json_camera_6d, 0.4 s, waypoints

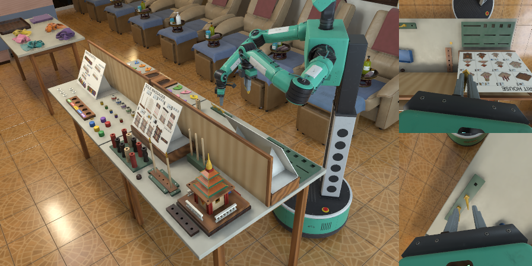R 156 -215 2491, 6 81 58, -15 58 -80, 32. L 254 -239 1873, 7 81 58, 45 49 -75, 8. Base. Camera 2166, -7 -82 -57
{"right": {"position": [0.156, -0.215, 2.491], "rotation": [0.988, 0.039, -0.152, -0.146, 0.581, -0.801], "gripper": 0.032}, "left": {"position": [0.254, -0.239, 1.873], "rotation": [0.892, -0.310, 0.330, 0.447, 0.490, -0.748], "gripper": 0.008}, "base": [0.000, 0.000, 0.000]}

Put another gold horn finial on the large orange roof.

{"right": {"position": [0.161, -0.166, 2.518], "rotation": [0.987, 0.028, -0.160, -0.147, 0.574, -0.805], "gripper": 0.032}, "left": {"position": [0.254, -0.239, 1.874], "rotation": [0.892, -0.310, 0.329, 0.446, 0.490, -0.749], "gripper": 0.000}, "base": [0.000, 0.000, 0.000]}
